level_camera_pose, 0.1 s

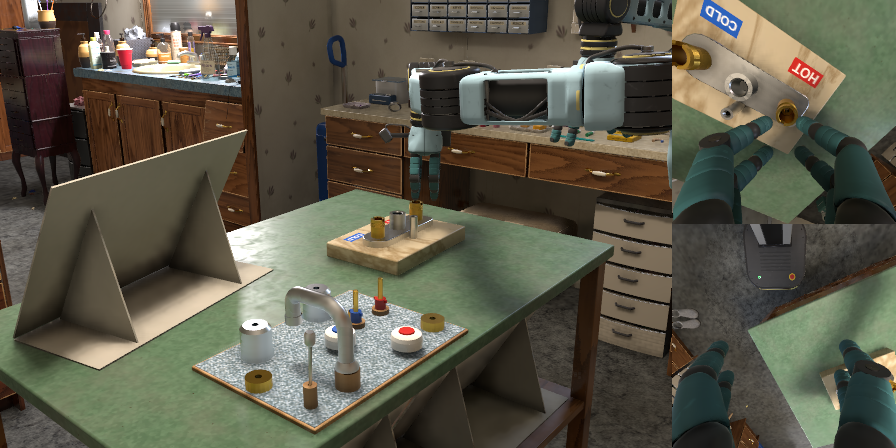R 447 271 1273, 0 100 0, -90 0 -43, 112, tips 19 -66 131, 19 66 131, -19 66 131, -19 -66 131. L 168 407 1402, 0 100 0, 17 0 99, 23, tips 19 20 131, 19 -20 131, -19 -20 131, -19 20 131. Base. Camera 1356, -1 32 95, 100 3 0
R612568568500600500410500457112t500500500i500500500m500500500r500500500 L542602601500600500517500599023t500500500i500500500m500500500r500500500 B500500500

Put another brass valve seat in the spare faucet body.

hold
